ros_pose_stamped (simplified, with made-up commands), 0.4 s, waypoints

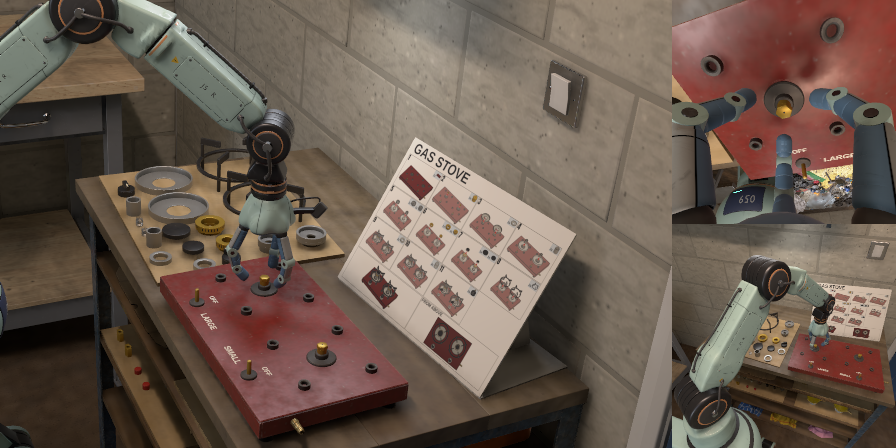R 474 -249 88, 0 0 -100, -69 -73 0, 57, tips 0 -38 147, 32 18 147, -31 18 147. Base. Camera -149 -1677 988, 42 79 -46, 90 -44 7
pose: {position: {x: 0.4740, y: -0.2492, z: 0.0876}, orientation: {x: 0.929, y: -0.371, z: -0.001, w: 0.001}}
gripper: {position: 0.0572}
thumb: {thumb_x: 0.0000, thumb_y: -0.0380, thumb_z: 0.1468}
index: {index_x: 0.0315, index_y: 0.0177, index_z: 0.1472}
middle: {middle_x: -0.0307, middle_y: 0.0180, middle_z: 0.1470}
base: {forward: 0.0000, left: 0.0000, turn_left: 0.000}

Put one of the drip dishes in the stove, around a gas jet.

pose: {position: {x: 0.4688, y: -0.1463, z: 0.1085}, orientation: {x: 0.988, y: -0.157, z: -0.001, w: 0.000}}
gripper: {position: 0.1376}
thumb: {thumb_x: 0.0000, thumb_y: -0.0766, thumb_z: 0.1469}
index: {index_x: 0.0663, index_y: 0.0386, index_z: 0.1466}
middle: {middle_x: -0.0666, middle_y: 0.0387, middle_z: 0.1464}
base: {forward: -0.0001, left: 0.0001, turn_left: 0.000}
